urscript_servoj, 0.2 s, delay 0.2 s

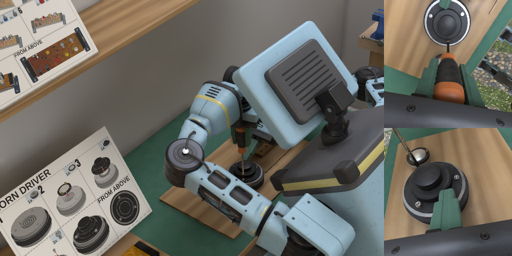R joints 107 54 -82 110 122 -45 -54, 489 -89 68, 0 85 -53, 100 1 1, 0. L joints 141 11 -82 94 -72 100 10, 444 -12 206, 0 0 -100, -97 -25 0, 29. Torso joints 313. Base. Camera -456 1145 1360, 55 -58 -60, -76 -64 -7
servoj([1.8728, 0.9355, -1.4265, 1.9199, 2.1322, -0.7845, -0.9380]) # right
rq_move(255) # right
servoj([2.4550, 0.1919, -1.4230, 1.6410, -1.2507, 1.7455, 0.1801]) # left
rq_move(188) # left
set_torso([0.313])
set_base([0.000, 0.000, 0.0000])

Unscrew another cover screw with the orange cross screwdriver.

servoj([1.8718, 0.9311, -1.4368, 1.9158, 2.1217, -0.7883, -0.9332]) # right
servoj([2.3673, 0.1736, -1.3223, 1.6339, -1.3161, 1.8310, -0.7755]) # left
rq_move(255) # left
